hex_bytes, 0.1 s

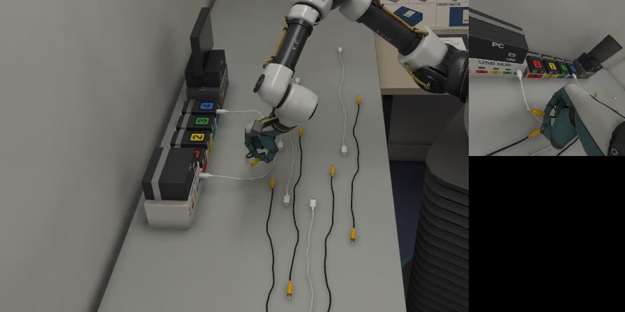R -11 888 1114, -6 100 -5, -65 0 76, 0, tips 17 37 105, 19 49 108, 7 45 63, -10 43 56, -22 42 51. Base. Camera 1815, -5 62 79, 100 8 0

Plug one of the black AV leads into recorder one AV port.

80C8828227E57F7968FF37FA7D98207F981A826800800800800800800800800800800800800
